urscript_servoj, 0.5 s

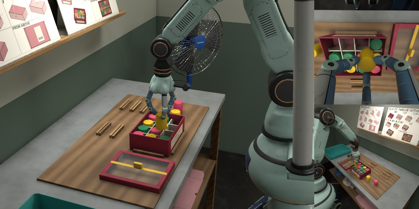R joints -6 12 121 -1 39 -53, 385 41 158, 1 0 -100, 50 87 1, 36, tips 0 -25 146, 23 13 146, -23 13 146. Torso joints 270. Base. Camera -10 1183 776, 31 -85 -44, -94 -34 0
servoj([-0.1016, 0.2091, 2.1042, -0.0190, 0.6803, -0.9321])
rq_move(190)
set_thumb([0.000, -0.025, 0.146])
set_index([0.023, 0.013, 0.146])
set_middle([-0.023, 0.013, 0.146])
set_torso([0.270])
set_base([0.000, 0.000, 0.0000])

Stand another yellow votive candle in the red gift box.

servoj([-0.0659, 0.1715, 2.1732, -0.0160, 0.6597, -0.9670])
rq_move(217)
set_thumb([0.000, -0.014, 0.141])
set_index([0.007, 0.004, 0.139])
set_middle([-0.007, 0.004, 0.139])
